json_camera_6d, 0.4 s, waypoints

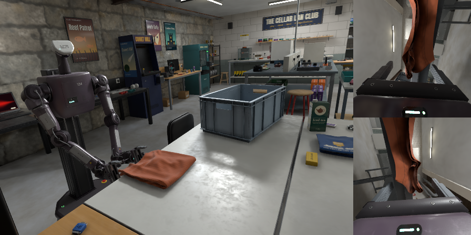R -290 298 1138, 77 -18 -61, -32 -94 -12, 105. L -179 239 1302, 77 -18 -61, 31 94 12, 103. Base. Camera 589, -8 -95 -30
{"right": {"position": [-0.290, 0.298, 1.138], "rotation": [0.555, -0.287, 0.781, -0.316, -0.941, -0.121], "gripper": 0.105}, "left": {"position": [-0.179, 0.239, 1.302], "rotation": [-0.556, 0.287, -0.780, 0.315, 0.941, 0.122], "gripper": 0.103}, "base": [0.000, 0.000, 0.000]}

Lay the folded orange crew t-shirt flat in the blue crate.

{"right": {"position": [-0.291, 0.297, 1.137], "rotation": [0.556, -0.287, 0.780, -0.314, -0.942, -0.123], "gripper": 0.102}, "left": {"position": [-0.180, 0.238, 1.302], "rotation": [-0.556, 0.287, -0.780, 0.314, 0.941, 0.123], "gripper": 0.102}, "base": [0.000, 0.000, 0.000]}
